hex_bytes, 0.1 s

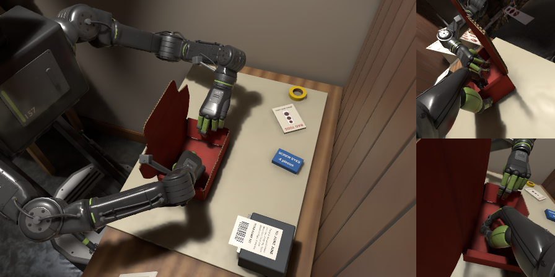R -116 868 503, -33 92 22, 50 -3 87, 0, tips 13 57 115, 22 52 122, 8 78 121, -10 44 55, -22 42 50. L -29 838 635, -8 98 -17, 42 19 89, 20, tips 16 -34 124, 24 -70 126, 7 -69 125, -10 -40 66, -21 -39 59. Base. Camera 895, -3 81 58, 100 3 0

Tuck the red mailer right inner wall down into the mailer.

800800800800800800C187F07A282081083881D80183080D800800800800800800800800800800800800D2780080E80080280C807800800800800800800800800800800800800
